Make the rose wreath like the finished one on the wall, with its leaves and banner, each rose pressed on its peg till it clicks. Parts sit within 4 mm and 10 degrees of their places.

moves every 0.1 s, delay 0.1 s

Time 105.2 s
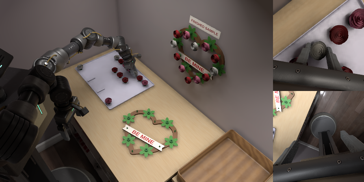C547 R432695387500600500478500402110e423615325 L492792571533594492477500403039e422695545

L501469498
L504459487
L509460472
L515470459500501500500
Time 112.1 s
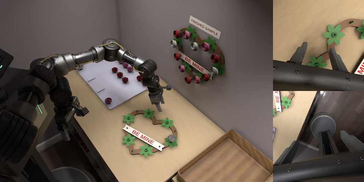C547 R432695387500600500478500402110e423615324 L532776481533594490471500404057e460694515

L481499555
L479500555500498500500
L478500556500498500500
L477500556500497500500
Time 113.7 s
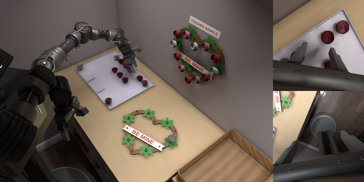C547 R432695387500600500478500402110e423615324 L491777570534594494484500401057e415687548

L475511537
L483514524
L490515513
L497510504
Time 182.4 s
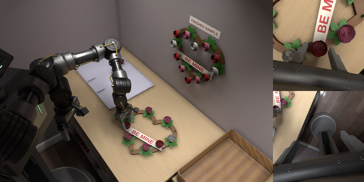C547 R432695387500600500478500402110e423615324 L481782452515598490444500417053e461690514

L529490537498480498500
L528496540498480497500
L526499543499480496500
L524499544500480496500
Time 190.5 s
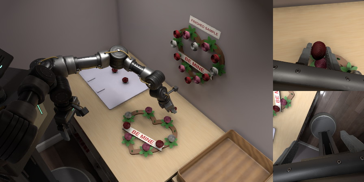C547 R432695387500600500478500402110e423615325 L551773468548587513525500403035e472693495

L504507453499510500500
L502509467500507500500
L501510480500504499500
L500508491500502499500
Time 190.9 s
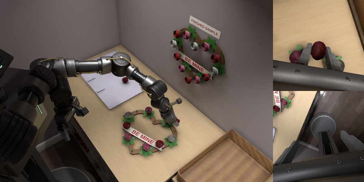C547 R432695387500600500478500402110e423615325 L553776448549587506511500401035e475696484

hold
hold
hold
hold
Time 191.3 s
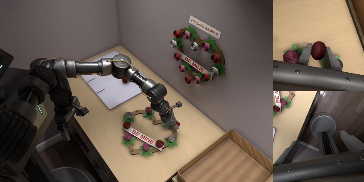C547 R432695387500600500478500402110e423615324 L553778446550586505510500400035e475697482

L500505500500500500496
L500510500500500500509
L499514500e500505496
L500514500
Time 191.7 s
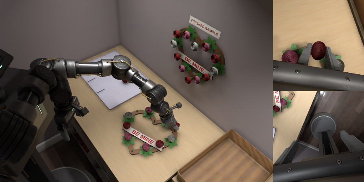C547 R432695387500600500478500402110e423615324 L553781446550586505510500400034e475698482

L499514500
L499512500500500500505
L500510500
L500508500
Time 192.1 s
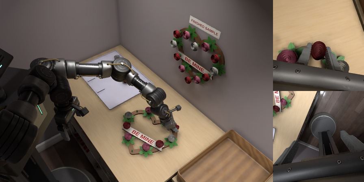C547 R432695387500600500478500402110e423615325 L552786446550586505510500400036e475701480

L500508500500500500505
L500508500500500500505
L500508500499500501505
L500508500499500501505
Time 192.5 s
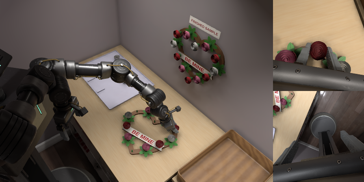C547 R431695387500600500478500402110e423615325 L553787446551586505510501400040e475702480

L500508500499500501505
hold
L499508501500500501505
hold
hold
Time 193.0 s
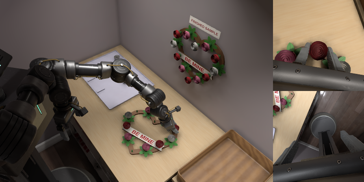C547 R431695387500600500478500402110e423615325 L553787446551586505510500400043e475702480

L499504500500500502500
L499501500500500502511
L499500500
L500494500
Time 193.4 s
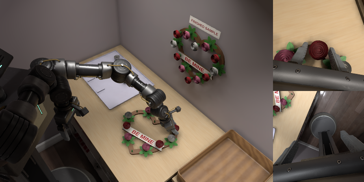C547 R432695387500600500478500402110e423615325 L552788446550587505510500400054e475703480

L499483501
L499471505
L499471524500497500500e498480521
L498479544500494500500e493484531
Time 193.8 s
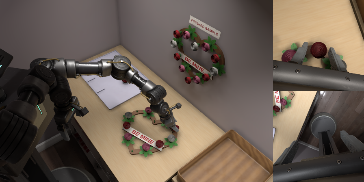C547 R432695387500600500478500402110e423615325 L552780448550586505510500401054e475699482

L496490557500493500500e488490538
L494495561500492500500
L492499561500492500500
L491499559500493500500
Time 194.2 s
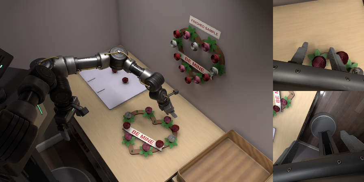C547 R432695387500600500478500402110e423615324 L551776471549586510521500402054e471694496

L488500558500493500500
L486500558500493500500e481495532
L485500558500492500500
L483500558500492500500
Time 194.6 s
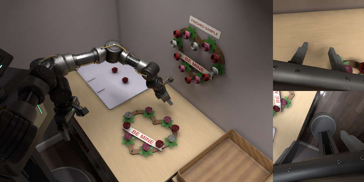C547 R432695387500600500478500402110e423615324 L546776494548586515530500405054e463694510

L481500557500493500500
L480500557500493500500
L478499556500493500500
L476499555500492500500
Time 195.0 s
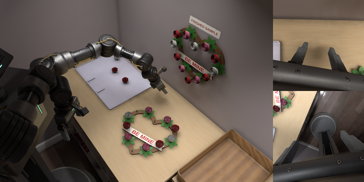C547 R432695387500600500478500402110e423615324 L538776518546587520540500408054e454693523

L474500554500492500500e476493523
L473500554500493500500e475494522
L472499552500493500500
L470499553500492500500
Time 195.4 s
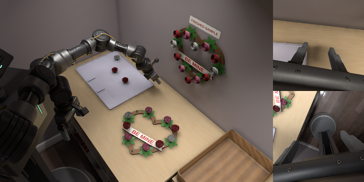C547 R432695387500600500478500402110e423615324 L528776540544587524549500413054e443691532

L469500551500493500500
L467500550501493500500
L465499549500493500500
L464499548500493500500
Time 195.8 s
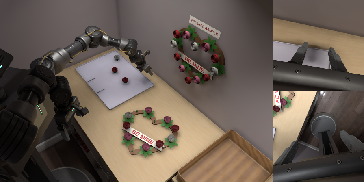C547 R432695387500600500478500402110e423615324 L515776561541586529558500419054e432690540

L462500547500492500500
L462500546500492500500
L460500545500492500500
L459499544500493500500
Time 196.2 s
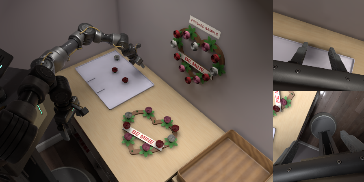C547 R432695387500600500478500402110e423615324 L500776580537587533567500425054e421688546

L457499542501493500500
L456499541501493500500
L455500539500493500500
L453500539500492500500
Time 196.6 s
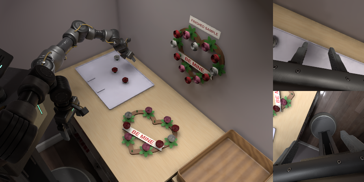C547 R432695387500600500478500402110e423615324 L483776598534586537574500432054e410686550

L453501537500492500500
Re501500500 L452503535500493500500e480497504
L455507531500494500500
L462512524500494500500
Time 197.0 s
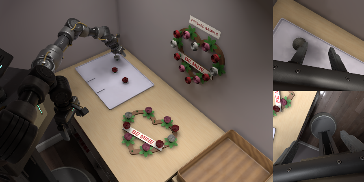C547 R432695387500600500478500402110e423615324 L463777613530587540580500440054e401683552

L474515516
L486515508500498500500
L495510503
hold
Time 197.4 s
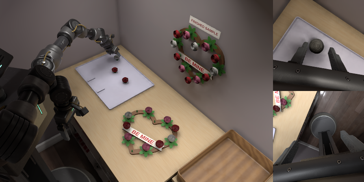C547 R432695387500600500478500402110e423615324 L454782619528587541583500444054e400684552

hold
hold
hold
hold
L501500499
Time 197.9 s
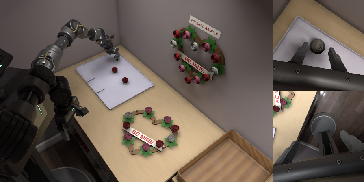C547 R432695387500600500478500402110e423615325 L454783619528587541583500444054e401685552

hold
hold
hold
L502509504
L504517509
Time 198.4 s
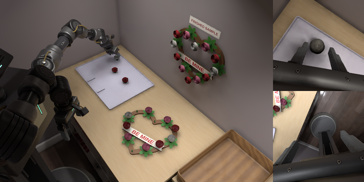C547 R432695387500600500478500402110e423615325 L454783619528587541583500444054e401685552

L504521507
L502517503500500500484
L500510500
L498504500
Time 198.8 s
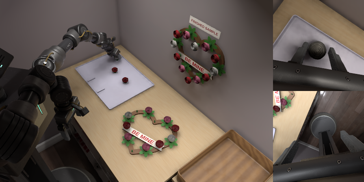C547 R432695387500600500478500402110e423615324 L456790621528587541583500444051e409690550

hold
L499502500500500501500
L500502500
hold
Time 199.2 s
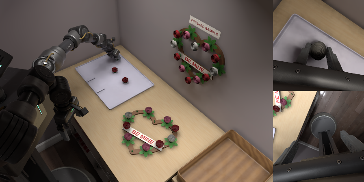C547 R432695387500600500478500402110e423615324 L455791621528586542583500444040e410691549

hold
hold
hold
L500486499500500500497
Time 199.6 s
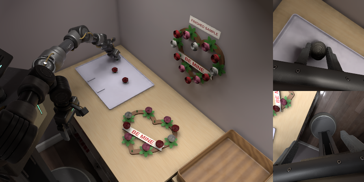C547 R432695387500600500478500402110e423615325 L455791621528587542583500444039e410691549

L502471498
L511461493500502500500
L523461484500504500500
L536470476500505500500
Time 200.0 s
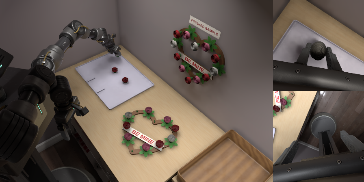C547 R432695387500600500478500402110e423615325 L458780619529587541582500443038e404686551

L545482471500507500500
L549493466500508500497
L548497464500508500500
L545498462500507500500
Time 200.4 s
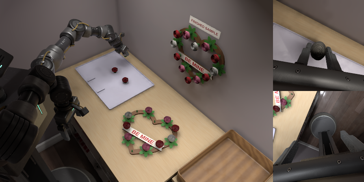C547 R432695387500600500478500402110e423615325 L476773607532586538576500435037e405685551

L543499461500507500500
L542500459500508500500
L541500457500509500497
L538500456500508500500
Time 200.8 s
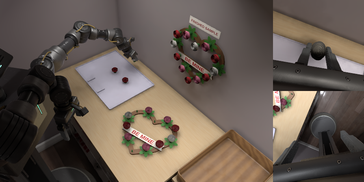C547 R432695387500600500478500402110e423615325 L494773591536586535569500427036e414686549

L536500455500508500500
L534500453500508500500
L533499451499508500500
L530499450499508500500
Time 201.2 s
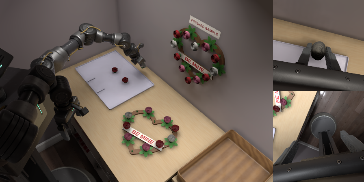C547 R432695387500600500478500402110e423615325 L508773572540586530560500420035e423688545

L529500448500509500500
L525500448500509500500
L524500446500509500500
L521500445500509500500e520501488
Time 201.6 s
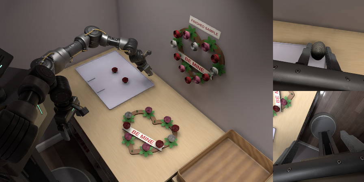C547 R432695387500600500478500402110e423615325 L519773551543587525550500413035e431690541

L519500444500509500500e522500486
L516499444500509500500
L514500443500509500500
L511500442500509500500
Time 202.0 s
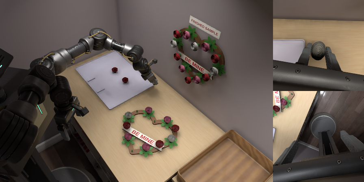C547 R432695387500600500478500402110e423615325 L527773528546587519538500408035e439690536

L508500442500509500500
L505500442499509500500
L502500441499509500500e519500483
L499500441500509500500
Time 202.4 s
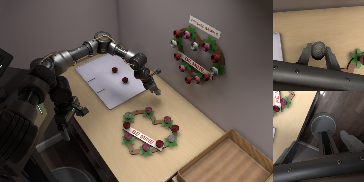C547 R432695387500600500478500402110e423615325 L529773505548587513526500404035e447692529

L497499442500509500500
L494501442500510500500
L491502443500510500500
L489504449500509500500e516503480
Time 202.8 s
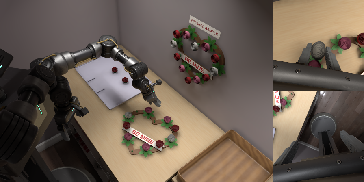C547 R432695387500600500478500402110e423615325 L528773481550586507513500401035e454693522

L490507457500507500500
L492510469500505500500
L494512481499503501500
L497507492
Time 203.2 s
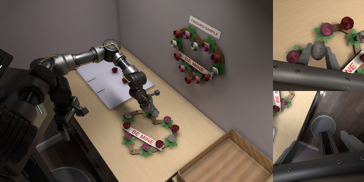C547 R432695387500600500478500402110e423615325 L524776465550586503504500400035e460695515

L499503498500501500500
L500500500
hold
hold
L500505500
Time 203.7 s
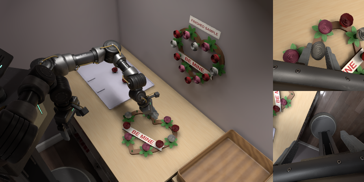C547 R432695387500600500478500402110e423615324 L524778464550587502503500400035e460696514

L500511501
L500515501
L500515500
L500513500
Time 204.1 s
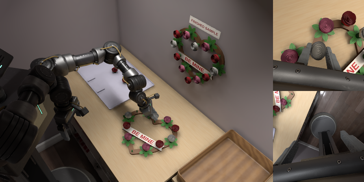C547 R432695387500600500478500402110e423615324 L524781464550587502503500400037e460698513

L500511500
L500509500
L500509500500500500495
L500508500
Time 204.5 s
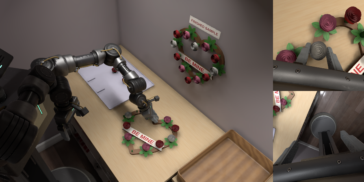C547 R432695387500600500478500402110e423615324 L524786464550587502503500400041e460701513

L500509500500500500505
hold
hold
L500509501500500502505
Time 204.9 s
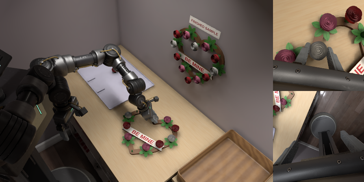C547 R431695387500600500478500402110e423615325 L524787464551586502503500400043e460702513

hold
hold
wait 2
L500504500
L500501499500500501511
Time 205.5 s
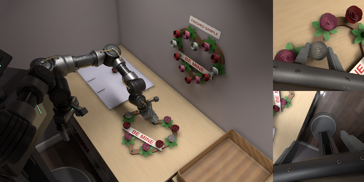C547 R431695387500600500478500402110e423615324 L524787464551586502503500400043e460702513

L500500499
hold
hold
L499496500
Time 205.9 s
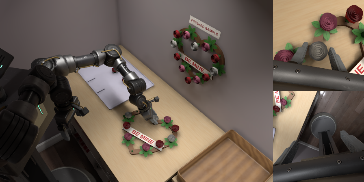C547 R432695387500600500478500402110e423615324 L524787464550586502503500400054e460702513

L500484501e501489502
L501472507500500501500e499481507
L501472525500500502500e490480519
L500480544500500503500e481483528
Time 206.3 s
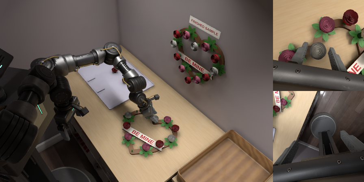C547 R432695387500600500478500402110e423615324 L524781465550587502503500400054e460698514

L498490557500500504500
L495496560499500504500
L492499560500500504500
L490500559500500504500
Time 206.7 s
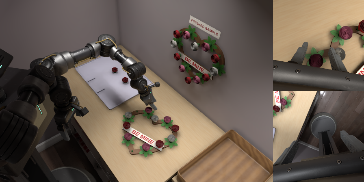C547 R432695387500600500478500402110e423615324 L523776485546589501503500400054e451693526

L487500557500501504500
L483501558500500505500
L479501557500500505500
L477500556500500504500
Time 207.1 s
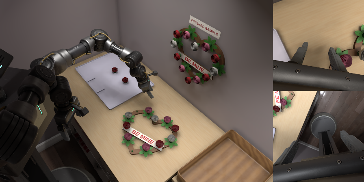C547 R432695387500600500478500402110e423615324 L518776509540592501503500400054e439691535

L475500555500500504500
L472500552500500504500
L469500551500500504500
L466500550500500504500
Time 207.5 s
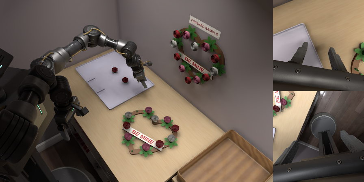C547 R432695387500600500478500402110e423615324 L508776532534594501502500400054e428689543

L464500548500500504500
L461500546500500504500
L459500544500500504500
L456500542500500505500
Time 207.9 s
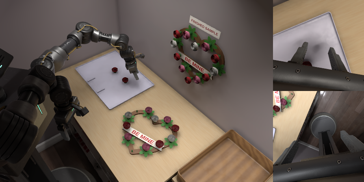C547 R432695387500600500478500402110e423615324 L494776552529596500502500400054e417686548

L454500540500500505500
L453500538500500504500
Re500499500 L450502536500500504500e471495506
L450503532500501504500
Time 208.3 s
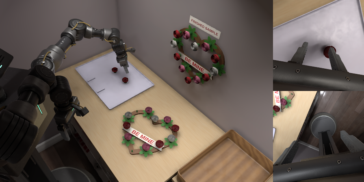C547 R432695387500600500478500402110e423615324 L476776568523597500502500400054e406683551

L454507527500500504500
L459511522
L472514515500500502500
L484514508
